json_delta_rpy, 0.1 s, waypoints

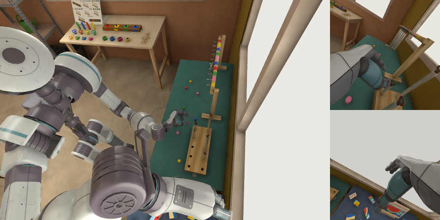R 710 -264 745, 0 0 -100, 100 0 0, 119, tips 21 -14 152, 30 130 154, 6 130 155. L 581 279 179, 82 29 -50, 33 -94 0, 16, tips 21 -33 153, 23 -84 154, 8 -54 93. Base. Camera 717 -313 1253, -24 50 -83, 96 26 -13

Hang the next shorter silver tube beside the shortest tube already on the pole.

{"right": {"position": {"x": 0.3, "y": -0.1, "z": -0.5}, "rotation": {"roll": 0.0, "pitch": -0.8, "yaw": 0.0}, "thumb": {"thumb_x": 0.0, "thumb_y": 0.1, "thumb_z": 0.0}}, "left": {"position": {"x": 11.9, "y": -57.4, "z": -23.1}, "rotation": {"roll": -0.2, "pitch": -0.7, "yaw": -3.5}, "grip": 0.13, "thumb": {"thumb_x": 0.1, "thumb_y": 0.1, "thumb_z": 0.0}, "index": {"index_x": -0.1, "index_y": 0.2, "index_z": -0.1}, "middle": {"middle_x": -0.1, "middle_y": -0.1, "middle_z": 0.2}}, "base": {"forward": 0.0, "left": 0.1, "turn_left": 0.0}}
